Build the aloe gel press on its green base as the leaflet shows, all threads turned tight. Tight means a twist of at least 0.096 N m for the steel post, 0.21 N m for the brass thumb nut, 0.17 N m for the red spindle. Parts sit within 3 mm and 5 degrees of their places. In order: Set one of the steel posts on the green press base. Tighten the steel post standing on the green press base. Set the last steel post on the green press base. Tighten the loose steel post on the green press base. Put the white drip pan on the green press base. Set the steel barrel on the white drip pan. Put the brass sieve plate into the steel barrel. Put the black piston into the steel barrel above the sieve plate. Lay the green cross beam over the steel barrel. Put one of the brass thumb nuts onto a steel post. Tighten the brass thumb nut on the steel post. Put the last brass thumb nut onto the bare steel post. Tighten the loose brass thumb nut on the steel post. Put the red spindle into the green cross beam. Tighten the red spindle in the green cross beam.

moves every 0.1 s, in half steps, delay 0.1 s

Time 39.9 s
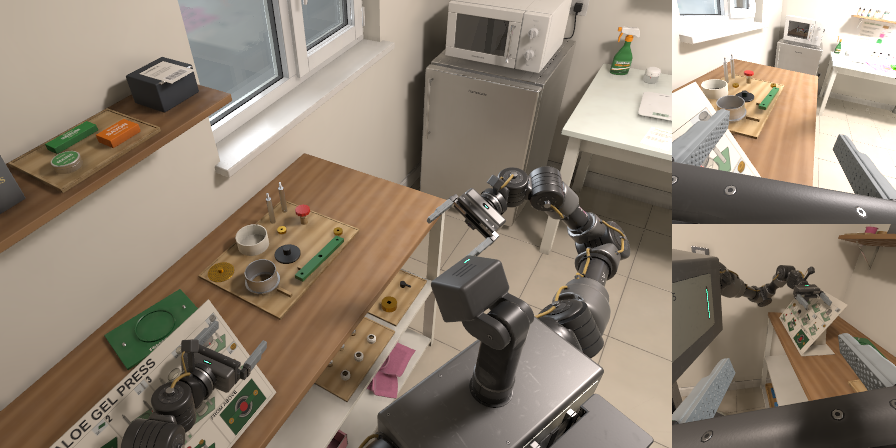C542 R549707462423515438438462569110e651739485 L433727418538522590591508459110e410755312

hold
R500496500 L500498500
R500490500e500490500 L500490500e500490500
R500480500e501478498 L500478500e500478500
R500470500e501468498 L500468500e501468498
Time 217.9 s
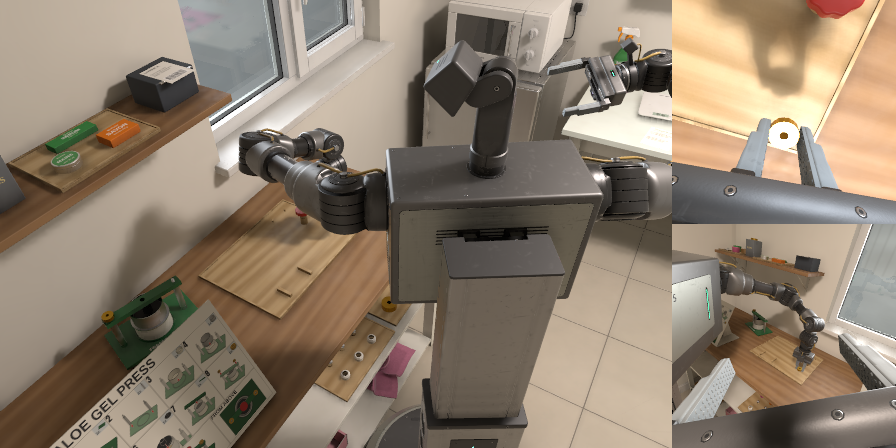C542 R615651522401515497491462592110e710684480 L480774558500600500544500590029e437681522

L417466444499422498500e428468438
L407478439497412499500
L404482435497408499500
L404484435500406500500
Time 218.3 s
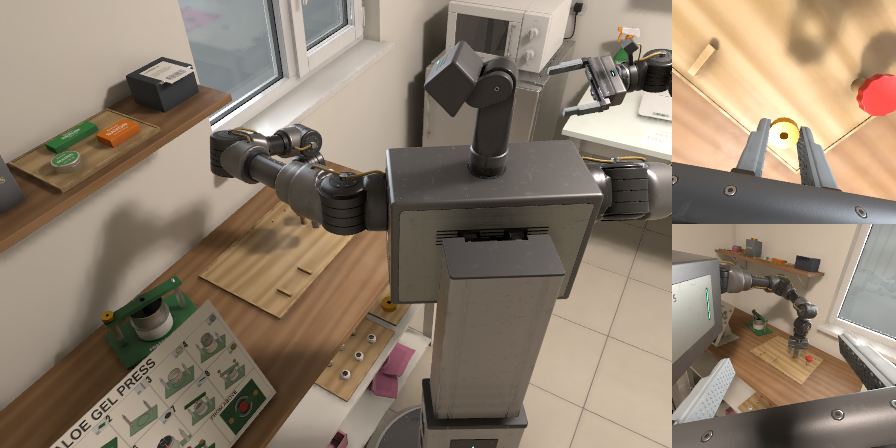C542 R615651522401515497491462592110e710684480 L461765545500600500483500599029e419673504

L404484435500406500500
L404484435498408501500
L404482435498408501500
L404484435500408500500
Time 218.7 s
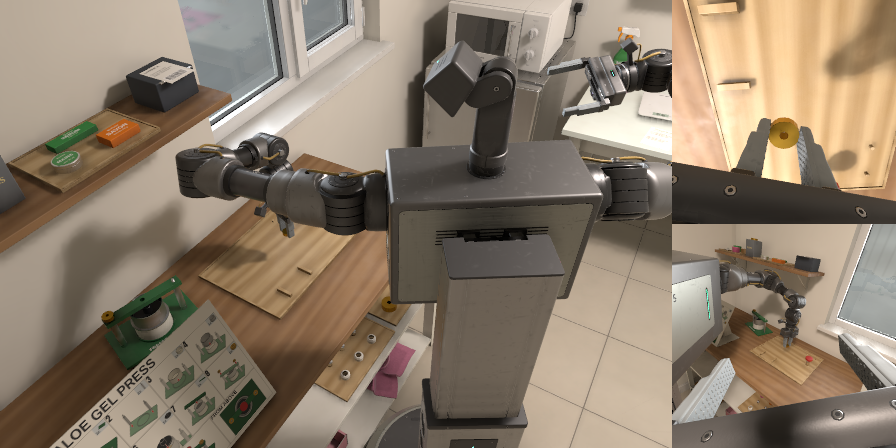C542 R615651522401515497491462592110e710684480 L442762533500600500430500571029e409671488

L405484437500406500500
L404482435500406500500
L407482437500408500500
L404484435500408500500
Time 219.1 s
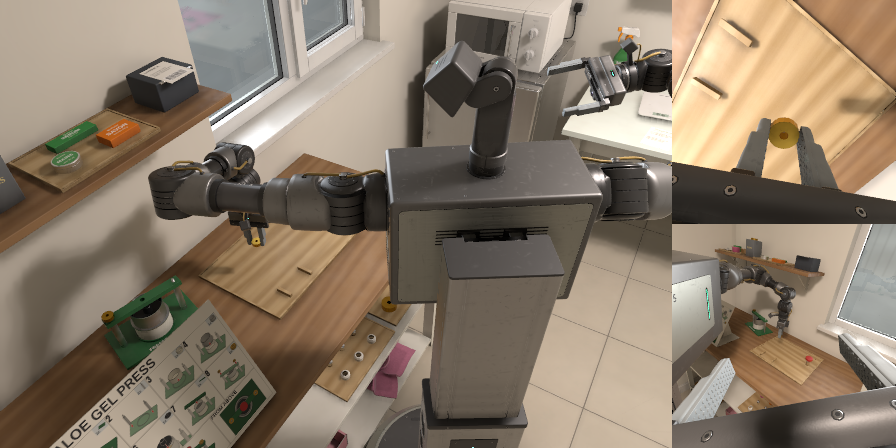C542 R615651522401515497491462592110e710684480 L419758518500600500400500501029e400667462

L404484435498408501500
L405482437498408501500
L405482437500408500500
L402482436501406502500
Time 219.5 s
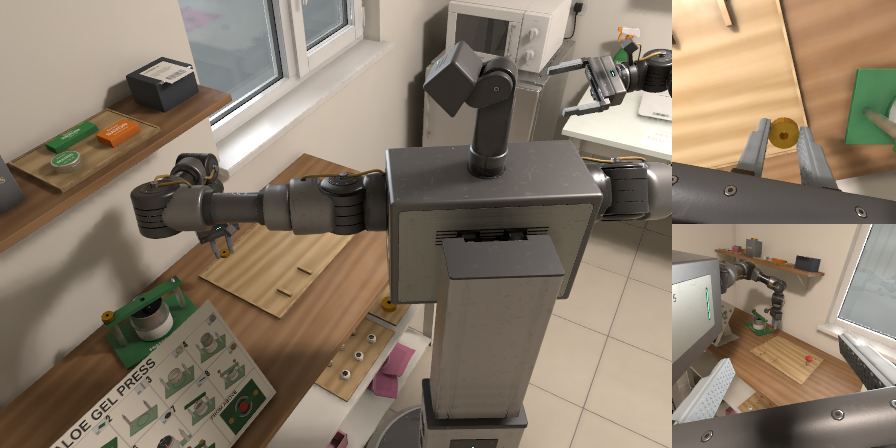C542 R615651522401515497491462592110e710684480 L399754505501600500422500437029e399664447

L404482435501406502500e502498451
L409484438500410500500e505498458
L421488447500424500500
L436494456498440501500
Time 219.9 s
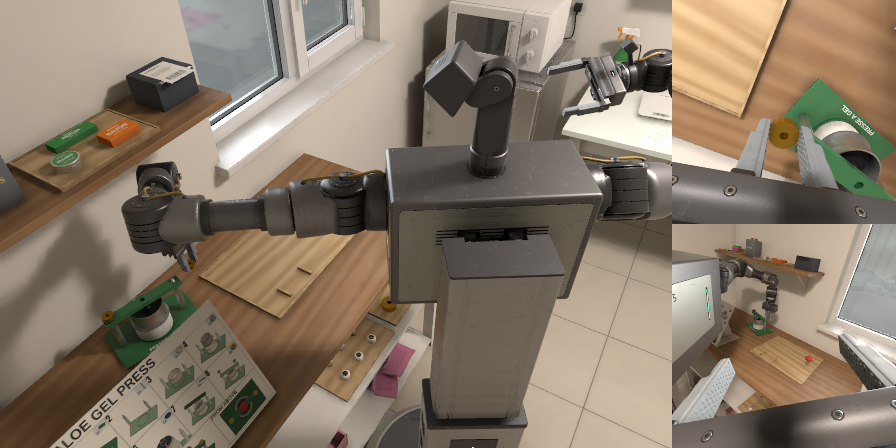C542 R615651522401515497491462592110e710684480 L381751493501600501472501404029e399663439

L460504476498462501500
L482514489501482502500
L495512498501494502500
hold
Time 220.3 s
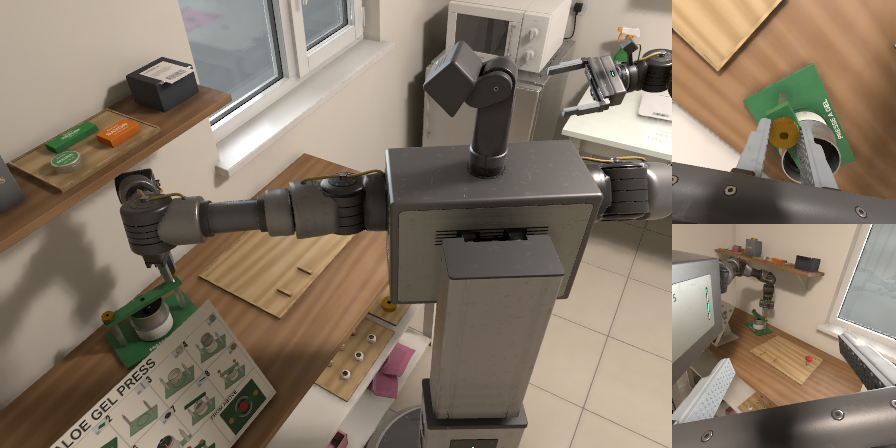C542 R615651522401515497491462592110e710684480 L371752487500600500503500400029e400663437

hold
L501506502
L501514504
L501516502
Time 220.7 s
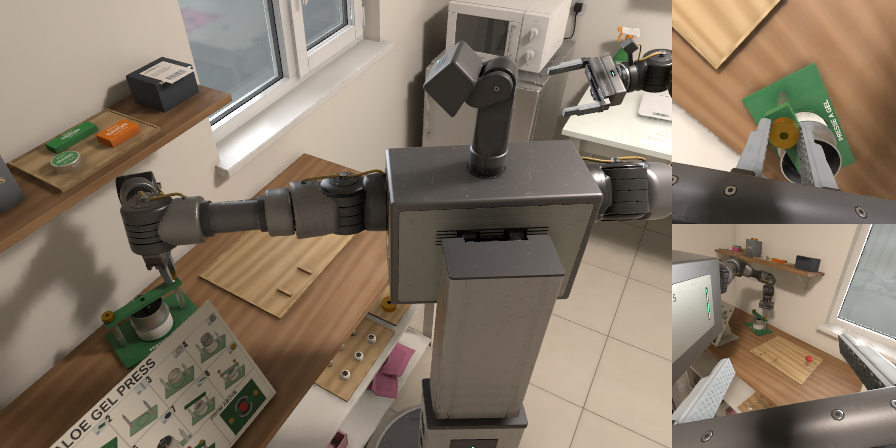C542 R615651522401515497491462592110e710684480 L371754487500600500504500400029e399663438

L500514500500508500500
L500506500500550500500
L500506500500596500500
L500506500500618500500
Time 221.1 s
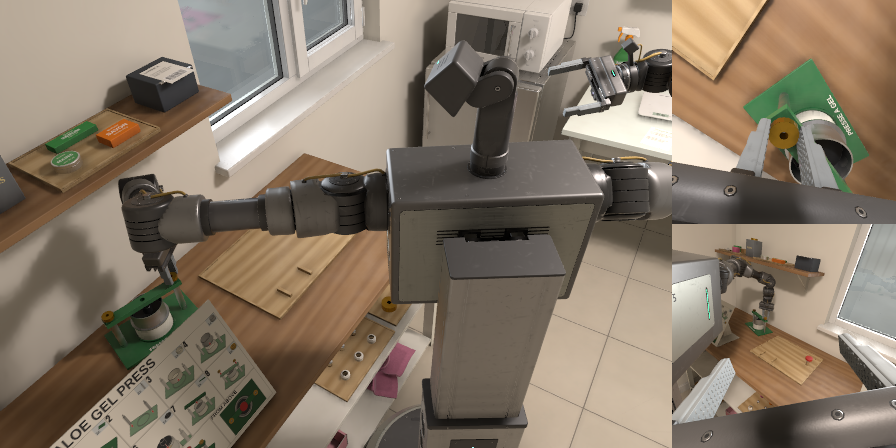C542 R616651522401515497491462592110e710684480 L371755487500600500469500405029e399663439

L500506500500620500500
L500506500500624500500
L500506500500624500500e502502506
L500506500500624500500
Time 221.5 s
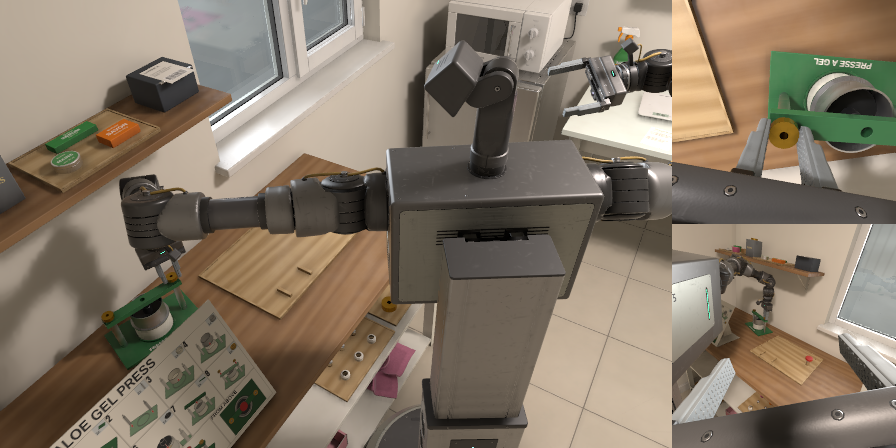C542 R616651522401515497491462592110e710684480 L371755487500600500411500454029e399661439

L500506500500624500500
L500506500500622500500
L500506500498622501500
L500506500498624501500
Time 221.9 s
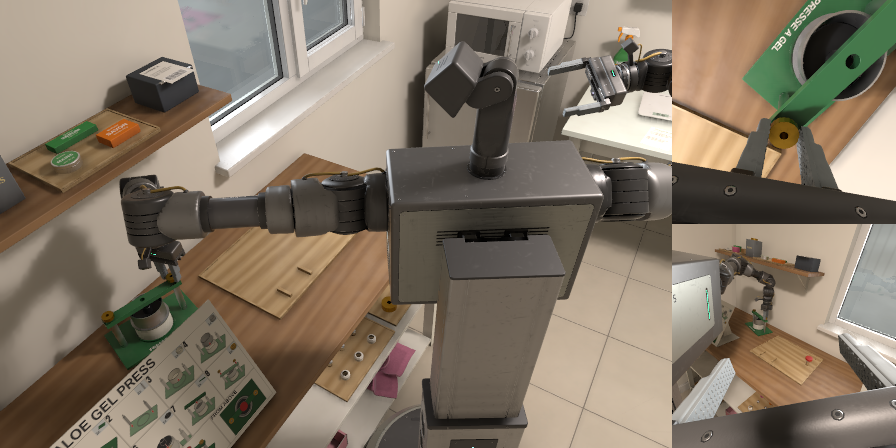C542 R616651522401515497491462592110e710684480 L371755487500600500409500540029e399660439

L500506500500622500500e499502504
L500506500500624500500
L500506500500622500500
L502506499500622500500
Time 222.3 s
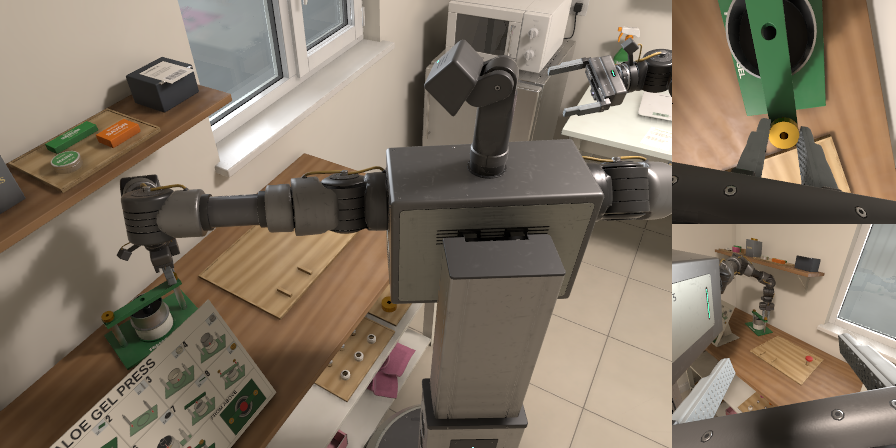C542 R616651522401515497491462592110e710684480 L371755487500600500475500597029e399660440

L502506499500622500500
L502506499500624500500
L502506499499624498500e499502504
L502506499499622498500
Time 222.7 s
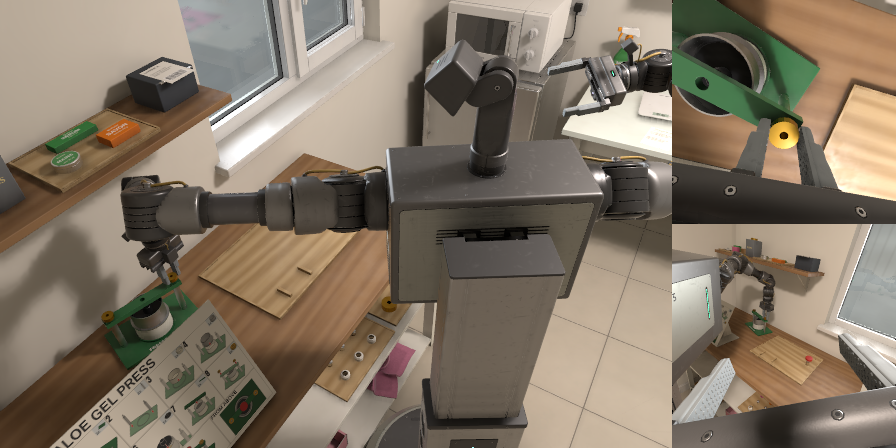C542 R616651522401515497491462592110e710684480 L371755487500600500568500573029e399658440

L502506499500622500500
L502506499500624500500
L500506500499624498500
L500506500500622500500
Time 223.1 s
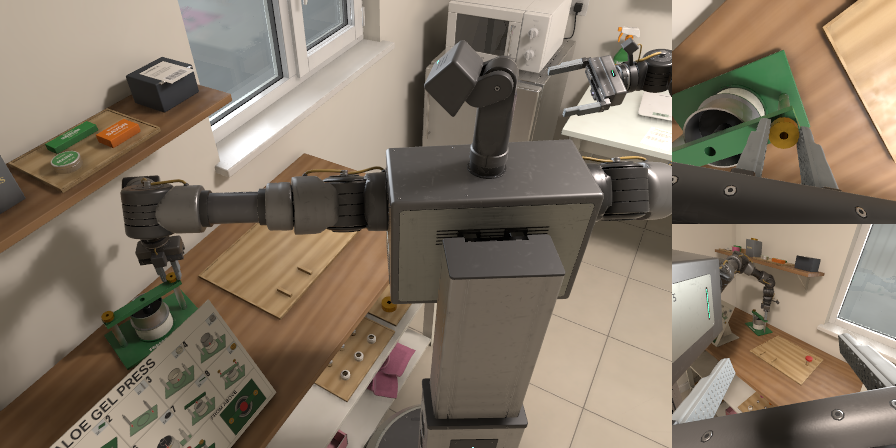C542 R615651522401515497491462592110e710684480 L371755487500600500600500504029e399657441

L502506499500624500500e500500500
L500506500498624501500
L500506500498616501500
L500506500500574500500
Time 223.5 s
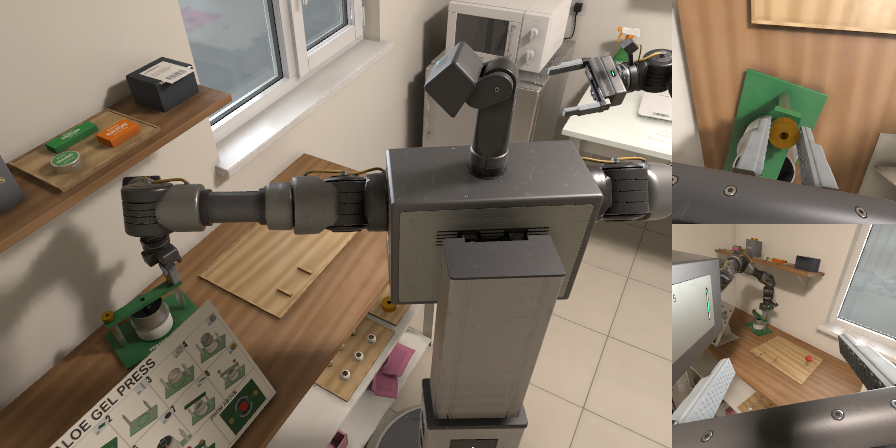C542 R615651522401515497491462592110e710684480 L371755487500600500566500425029e399656441

hold
L500506500499506498500
hold
hold
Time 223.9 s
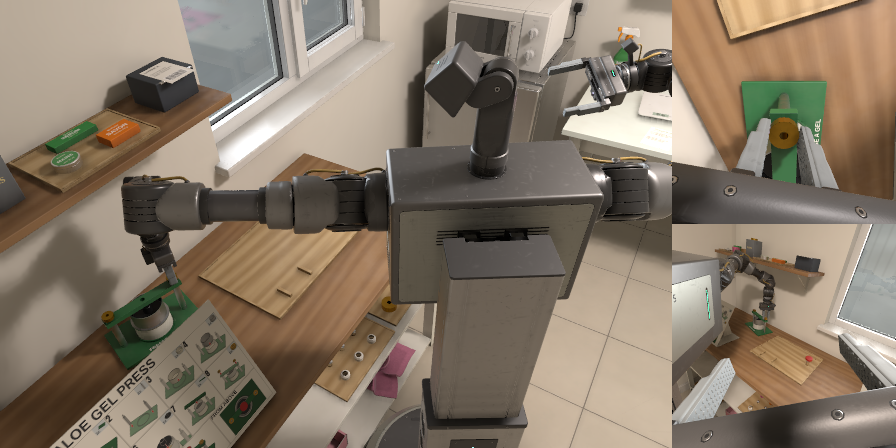C542 R616651522401515497491462592110e710684480 L371755487500600500548500412029e400656442

L500506500500500500513
hold
L500506500
hold
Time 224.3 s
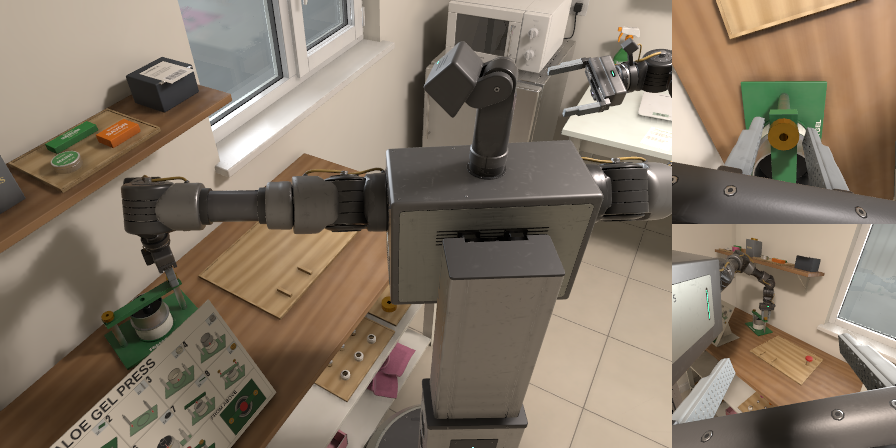C542 R615651522401515497491462592110e710684480 L371756487500600500548500412042e399656442

L502498499500492500500
L502498499500450500500
L500498500500406500500
L500500500500384500500
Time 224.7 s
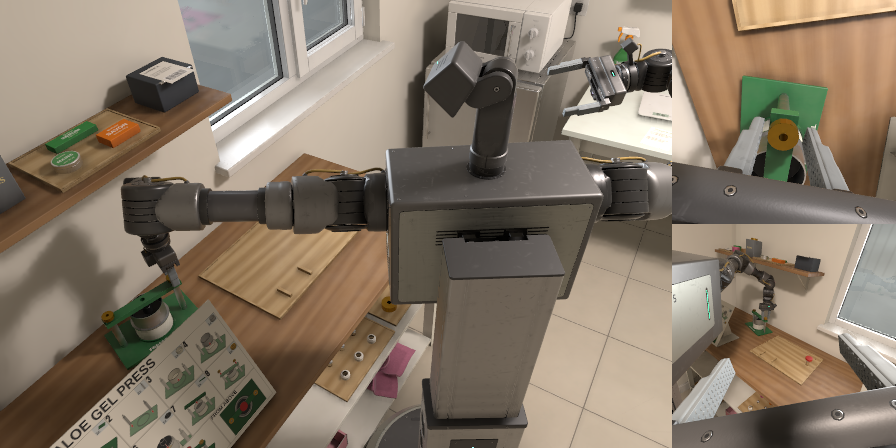C542 R615651522401515497491462592110e710684480 L371756487500600500569500427042e399656442

L500500500500380500500
L500500500500378500500
L499500498500378500500e499510498
L500498500500380500500
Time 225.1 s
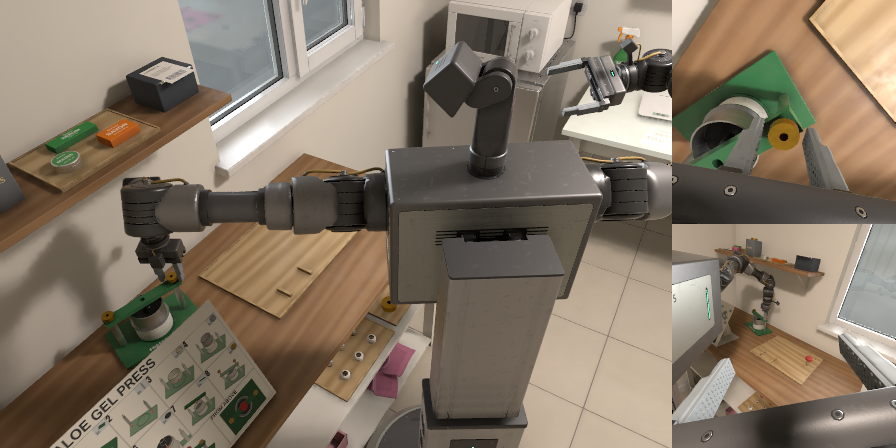C542 R615651522401515497491462592110e710684480 L371756487500600500598500518042e399657441

L500498500500378500500
L499500498500378500500
L500500500500378500500
L500500500500378500500e499514498
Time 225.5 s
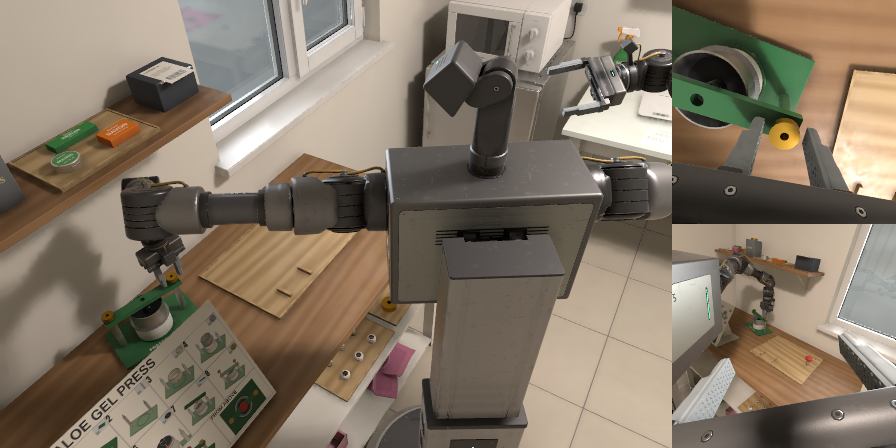C542 R615651522401515497491462592110e710684480 L371756487500600500556500583042e399658441

L500500500500380500500
L501498502500378500500
L501500497498378501500
L500500500500380500500
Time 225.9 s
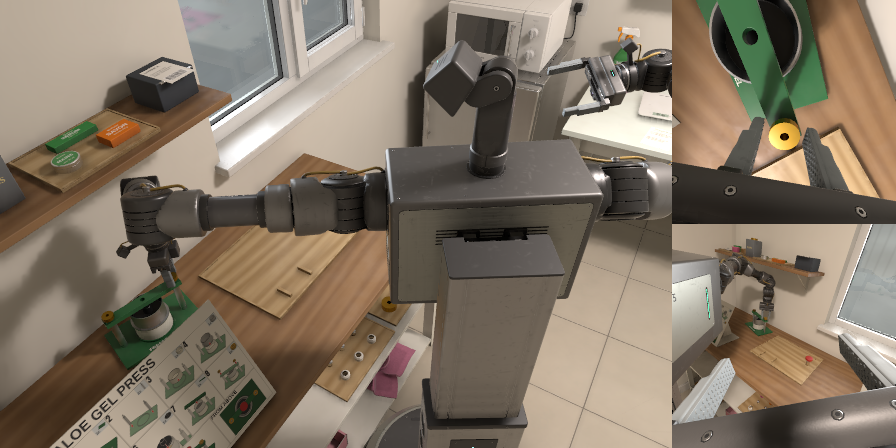C542 R615651522401515497491462592110e710684480 L371756487500600500470500595042e399660440

L500498500500380500500
L500498500500378500500
L500500500500376500500
L500500500500378500500e499512498
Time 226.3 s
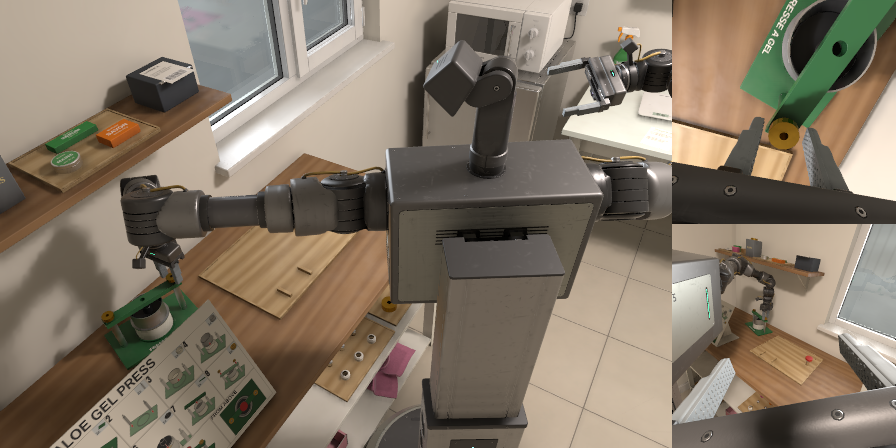C542 R615651522401515497491462592110e710684480 L371756487500600500403500526042e399660440

L500500500500378500500
L500500500500380500500
L501498497500386500480
L502498499500428500500
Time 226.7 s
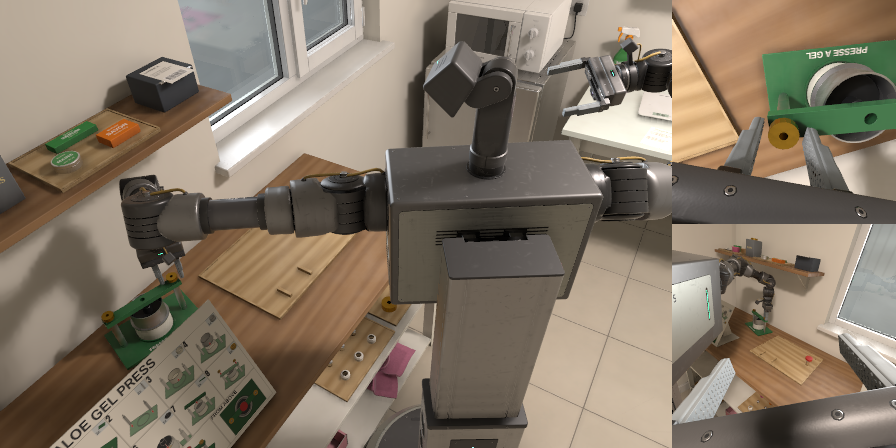C542 R615651522401515497491462592110e710684480 L371756487500600500413500451042e399662439

L500500500500474500500
hold
L500500500500508500500
L500500500500550500492
